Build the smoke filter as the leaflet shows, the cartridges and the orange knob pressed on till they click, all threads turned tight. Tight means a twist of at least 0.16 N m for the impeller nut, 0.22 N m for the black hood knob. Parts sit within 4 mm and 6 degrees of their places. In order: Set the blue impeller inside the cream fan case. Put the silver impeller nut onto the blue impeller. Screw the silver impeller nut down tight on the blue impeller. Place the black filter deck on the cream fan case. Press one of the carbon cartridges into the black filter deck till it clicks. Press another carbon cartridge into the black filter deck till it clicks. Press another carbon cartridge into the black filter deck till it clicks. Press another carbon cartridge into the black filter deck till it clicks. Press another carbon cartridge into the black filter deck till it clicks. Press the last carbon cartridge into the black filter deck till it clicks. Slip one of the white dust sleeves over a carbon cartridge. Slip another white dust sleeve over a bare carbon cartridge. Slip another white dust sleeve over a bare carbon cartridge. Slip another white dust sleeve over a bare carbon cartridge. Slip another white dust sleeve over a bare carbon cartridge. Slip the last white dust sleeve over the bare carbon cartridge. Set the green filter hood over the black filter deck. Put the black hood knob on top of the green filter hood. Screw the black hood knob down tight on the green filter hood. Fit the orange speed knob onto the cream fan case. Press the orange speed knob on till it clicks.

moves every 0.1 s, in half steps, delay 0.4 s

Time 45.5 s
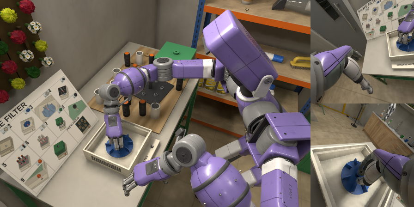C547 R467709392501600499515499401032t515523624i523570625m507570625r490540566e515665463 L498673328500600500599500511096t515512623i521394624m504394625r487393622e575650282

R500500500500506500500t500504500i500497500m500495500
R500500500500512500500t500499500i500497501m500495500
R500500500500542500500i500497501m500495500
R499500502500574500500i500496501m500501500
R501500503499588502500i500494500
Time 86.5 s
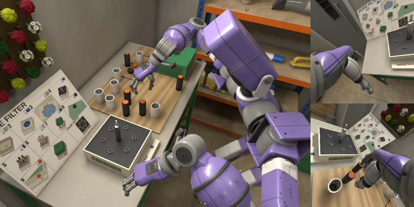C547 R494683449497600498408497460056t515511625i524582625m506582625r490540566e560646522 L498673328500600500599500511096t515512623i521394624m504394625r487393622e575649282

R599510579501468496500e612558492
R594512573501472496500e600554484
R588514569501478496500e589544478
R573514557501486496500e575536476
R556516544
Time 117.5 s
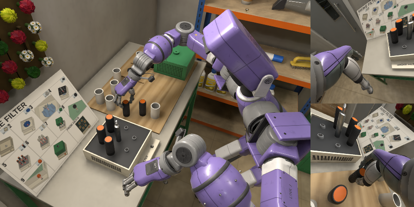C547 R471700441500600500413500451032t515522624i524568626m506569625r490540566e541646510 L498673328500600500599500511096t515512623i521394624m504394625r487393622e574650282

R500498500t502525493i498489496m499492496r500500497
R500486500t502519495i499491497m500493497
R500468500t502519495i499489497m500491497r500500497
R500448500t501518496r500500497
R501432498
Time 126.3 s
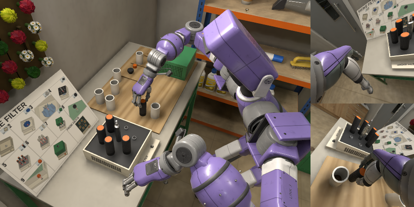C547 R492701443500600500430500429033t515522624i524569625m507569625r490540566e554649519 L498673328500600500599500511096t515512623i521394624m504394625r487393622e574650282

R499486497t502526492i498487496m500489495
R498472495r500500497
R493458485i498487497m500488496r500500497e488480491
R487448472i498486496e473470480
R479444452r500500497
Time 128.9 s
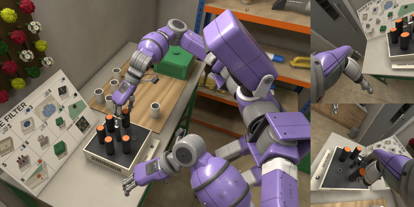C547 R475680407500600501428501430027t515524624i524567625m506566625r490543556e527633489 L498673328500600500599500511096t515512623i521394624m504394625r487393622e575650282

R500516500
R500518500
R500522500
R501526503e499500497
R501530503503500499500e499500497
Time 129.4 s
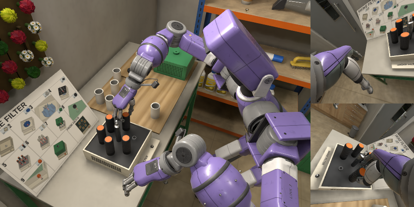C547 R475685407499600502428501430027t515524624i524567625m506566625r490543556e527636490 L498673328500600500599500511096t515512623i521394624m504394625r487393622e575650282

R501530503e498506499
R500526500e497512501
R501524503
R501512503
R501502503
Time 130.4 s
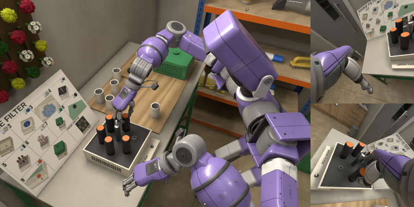C547 R474686407499600503428501430027t515524624i524567625m506566625r490543556e527635489 L498673328500600500599500511096t515512623i521394624m504394625r487393622e574650282

R502502501500492500500i500501500m500501500
R502498501500492500500t500498500i500501500m500501500
R503482503t500498500i500502500m500502500
R505462510t500497500i500502500m500503500
R506444530t500492500i500508500m500510500r500499504
R510442553t500490500i499514499m500515499r500498506e531480537
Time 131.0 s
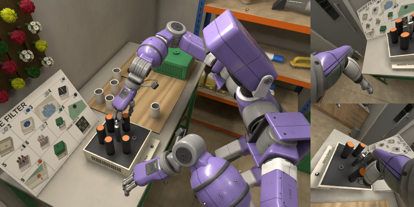C547 R475686407499600503431501427031t515523624i524569625m506567625r490543556e527636490 L498673328500600500599500511096t515512623i521394624m504394625r487393622e574650282

R518458583502498501500i499511500m500511500r500497507e546492560
R522474608503494503500i500505500r500499505e560506575
R525496622503494503500r500500504
R526508625503494503500i500499500
R528516627503492503500r500500502
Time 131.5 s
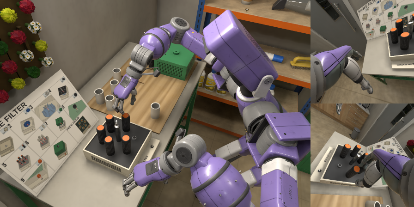C547 R476675415498600502432501426051t515514624i524580625m506580625r490541560e530633494 L498673328500600500599500511096t515512623i521394624m504394625r487393622e574650282

R526518627505492504500
R527518629505492504500
R528516627505494504500
R526516625503494503500
R524516626503494503500
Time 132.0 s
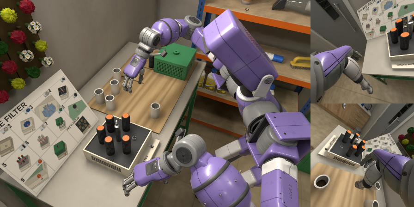C547 R483675447494600504437500422056t515511624i524582625m506583625r490540566e549640514 L498673328500600500599500511096t515512623i521394624m504394625r487393622e575650282

R526518627505492504500
R526518625505492504500
R526516625505494504500
R527516629505494504500
R526518627505492504500
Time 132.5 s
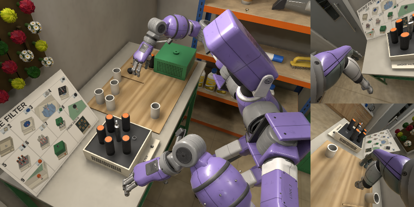C547 R490680481489599507442499419056t515511624i524582625m506583625r490540566e571650526 L498673328500600500599500511096t515512623i521394624m504394625r487393622e575650282

R526518625503492503500
R525518618503494503500
R523520611503496503500
R517522592
R514522571
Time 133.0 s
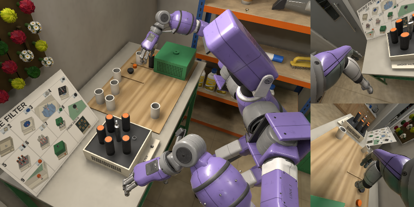C547 R497684514484598509448500415056t515511624i524582625m506583625r490540566e584654529 L498673328500600500599500511096t515512623i521394624m504394625r487393622e575650282

R509520546
R505518527
R501512513
R500504504502500501500
hold
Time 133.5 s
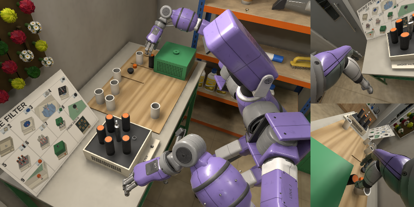C547 R502689538482598509450499413056t515511624i524582625m506583625r490540566e586654529 L498673328500600500599500511096t515512623i521394624m504394625r487393622e575650282

hold
R498512499t500506500i500495500m500495500
R496526500
R496534500i500495500m500495500
R498532499t500504500i500495500m500495500
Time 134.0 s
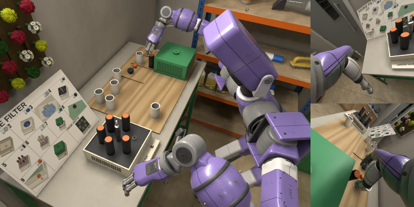C547 R503691541482598510450500413056t515511624i524582625m506583625r490540566e586654529 L498673328500600500599500511096t515512623i521394624m504394625r487393622e575650282

R500528500t500504500i500495500m500495500
R502522501i500495500m500495500
R500512500t500503500i500495500m500495500
R500506500t500503500i500495500m500495500
Rt500503500i500495500m500495500
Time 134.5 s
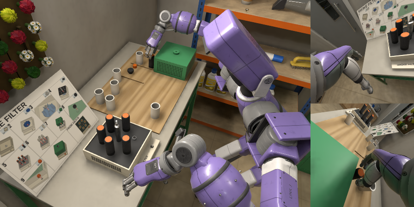C547 R502698541482598510450500413043t515518624i524575625m506576625r490540566e586655529 L498673328500600500599500511096t515512623i521394624m504394625r487393622e574650282

Rt500504500i500495500m500495500
Ri501500500m501495500
Rt500499500i500501500m501495500
Rt500508499i499495499m500496499r500500499
R500498500t501518496i498490498m499493497r500500497
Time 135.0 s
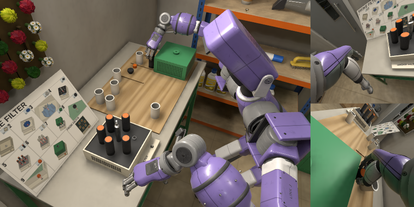C547 R502700541482598510450500413032t515522624i524569625m506568625r490540566e586655529 L498673328500600500599500511096t515512623i521394624m504394625r487393622e574650282

R500484500t501517496i499492498m499495497
R500466500t501517496i499492498m500494497r500500497
R501444498t501517496m500493497r500500497
R500424496i499491498m500492497
R497404484t502518495i499490497r500500497
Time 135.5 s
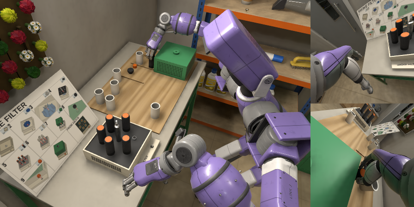C547 R502700541482598510450500413028t515523624i523567625m506566626r490540564e586655529 L498673328500600500599500511096t515512623i521394624m504394625r487393622e574650282

R497392469500502500500t502519495m500491496r500501497
R494396442500506500500t502522494i499488497m500490496
R490410417500510500500t502523493m499489495r500501497
R488438395501512498500t502524493r500501498
R485460379500514500500i498488496
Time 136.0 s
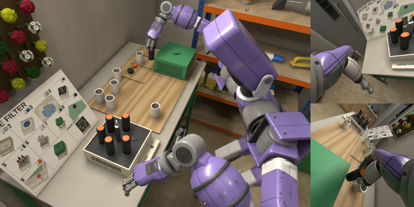C547 R502681539482598510450500414028t515524624i524567625m506566625r490540560e584653529 L498673328500600500599500511096t515512623i521394624m504394625r487393622e574650282

R484478370500514500500m500489496r500501499
R484490370498514499500t503524493r500501499
R485496369498516499500
R485496369497516501500
R483494366497514501500
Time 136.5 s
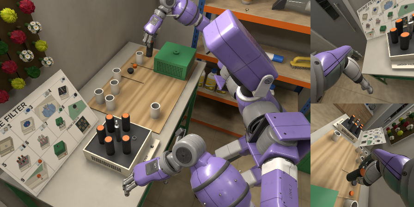C547 R499663514483598513441501419027t515524624i524567625m505566625r490542556e582652528 L498673328500600500599500511096t515512623i521394624m504394625r487393622e574650282

R485496369497514501500
R485496369498516499500e427470473 Le498500499
R484494370498516499500e421460465
R485492369499516502500e411460452
R485496367500516500500e403462439
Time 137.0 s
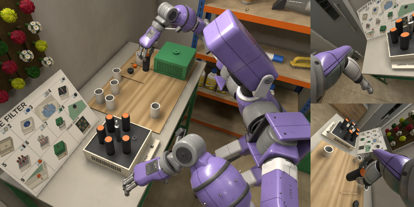C547 R495662479485598515431501428027t515524624i524567625m506566625r490543556e573650527 L498673328500600500599500511096t515512623i521394624m504394625r487393622e574650282

R484496370500516500500e407458429
R484496370497514501500e412456416
R485496369497514501500
R485496367499516502500
R484504370500514500500
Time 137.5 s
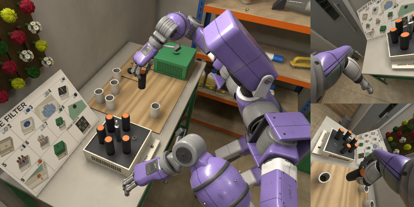C547 R491660445488598518421501439027t515524624i524567625m506565625r490543556e550641515 L498673328500600500599500511096t515512623i521394624m504394625r487393622e574650282

R486516371500512500500e440476384
R487538391499510502500e456490400
R490554413e466510424
R492566442497502501500e475526452
R495566466e484528475
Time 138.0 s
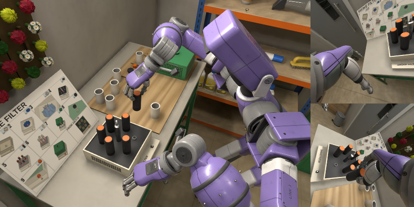C547 R486661410490598519414501450027t515524624i524567625m506565625r490543556e528630489 L498673328500600500599500511096t515512623i521394624m504394625r487393622e574650282

R499552487
R500534496
R500518500
hold
hold
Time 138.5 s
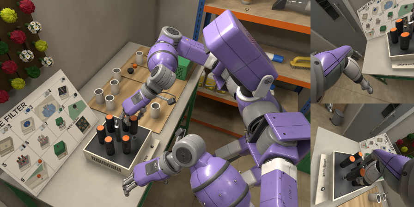C547 R484675393491598519412500453027t515524624i524567625m506565625r490543556e520633471 L498673328500600500599500511096t515512623i521394624m504394625r487393622e574650282

hold
R501508503499500497500
R501516503497500497500
R502520501
R500520500
R500520500
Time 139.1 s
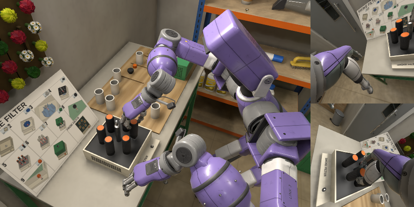C547 R484679393490598518412500453027t515524624i524567625m506565625r490543556e519635471 L498673328500600500599500511096t515512623i521394624m504394625r487393622e574650282

R500518500
R500516500
R500518500
R500520500
R502526501
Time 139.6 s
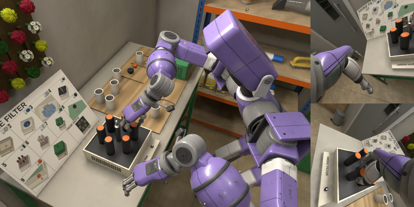C547 R484684393492598517412501453027t515524624i524567625m506565625r490543556e518638472 L498673328500600500599500511096t515512623i521394624m504394625r487393622e574650282

R499528502
R499530502
hold
R502522501
R502510501501498496500
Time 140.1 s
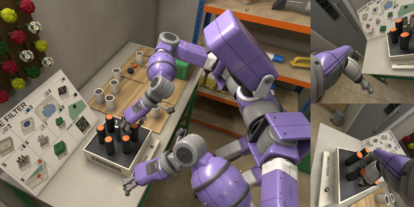C547 R485686393491598517412500453027t514524624i524566625m506565625r490543556e518640472 L498673328500600500599500511096t515512623i521394624m504394625r487393622e574650282

R502500501
R502498501
Re502492501
Rt502524493
hold
Rt501518495i498491498m500492497
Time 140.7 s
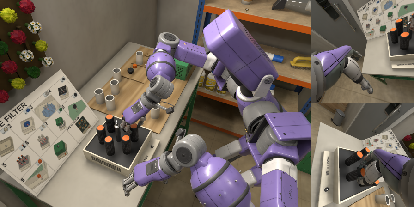C547 R484686393492598517412501453027t514524624i524567625m506566625r490543556e518640472 L498673328500600500599500511096t515512623i521394624m504394625r487393622e574650282

R502500501500498500500t501506499i499497499m500497499
R502500501500494500500t500499500i500501500m500501500
R502500501500492500500m500501500
R502498501500494500500t500498500i500501500m500501500
R501484503500496500500t500498500i500502500m500502500
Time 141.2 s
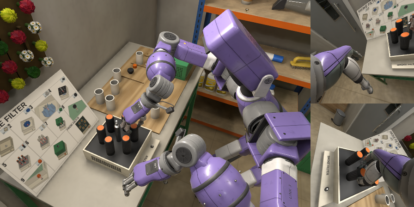C547 R484686393492598517412501453027t514524624i524567625m506566625r490543556e518639472 L498673328500600500599500511096t515512623i521394624m504394625r487393622e574650282

R504468506t500494500i500505500m500507500r500499502
R509454521498498499500t500490500i500512500m500514499r500499505
R518452537499496497500t500485500i499518499m500517499r500497506
R527464561495490496500i499513500m500513500r500498507
R537484578492484493500r500499505e544508595
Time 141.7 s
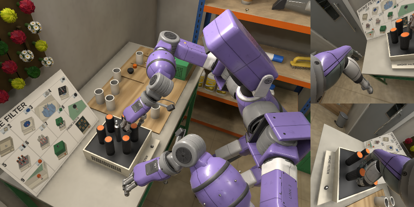C547 R485684393491598516414501448033t515522624i524571625m506570626r490543556e519639474 L498673328500600500599500511096t515512623i521394624m504394625r487393622e574650282

R544504595490482492500r500500504e560522614
R548518601490480492500e574536617
R549532605491478490500e589542616
R546540600489478490500
R542544588491482490500
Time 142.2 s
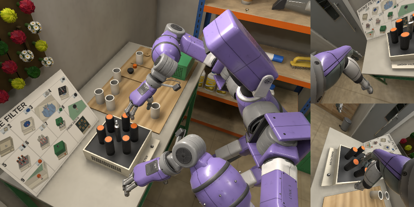C547 R492676407493599511419501441066t514506624i523588625m506588625r490540564e525637488 L498673328500600500599500511096t515512623i521394624m504394625r487393622e574650282

R535544577492486493500
R528544557495492496500
R519544541499496497500
R511536523
R505526510
